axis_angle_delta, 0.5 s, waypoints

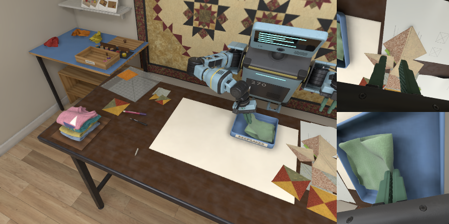R 484 -28 53, -2 44 -90, 3 -90 -44, 3. L 396 278 193, 13 0 -99, 0 100 0, 24. Base. Camera 1429 -13 900, -65 -35 -68, -47 88 -1

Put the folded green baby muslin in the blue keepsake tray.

right position: 0.1 -1.6 -1.4; rotation: -0.99 -0.15 0.00 0.6; gripper: 0.0
left position: 0.0 0.0 0.0
